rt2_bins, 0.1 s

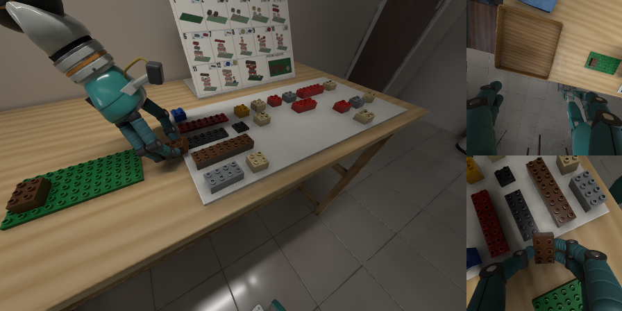R 429 -101 790, -22 -34 -91, -83 56 -1, 26, tips 0 -22 145, 12 21 146, -12 21 146. L 441 400 1124, 0 0 -100, 0 -100 0, 126, tips 0 75 145, 12 -74 147, -12 -74 147. Base. Head -39 46. Camera 169 -51 999, 54 -44 -72, -63 -78 0

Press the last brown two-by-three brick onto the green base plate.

0 128 128 128 128 128 128 234 128 128 128 128 128 128 128 128 128 128 128 128 128 128 128 0 128 128 128 128 128 128 128 128 128 128 128 128 128 128
